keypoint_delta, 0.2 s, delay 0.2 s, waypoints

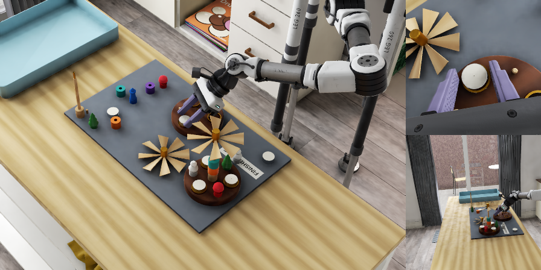R -6 1344 1298, -66 71 -24, -34 0 94, 44. Base. Camera 1400, 2 74 67, 100 -3 0

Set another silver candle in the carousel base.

R502497501498498499498499499 B500499500
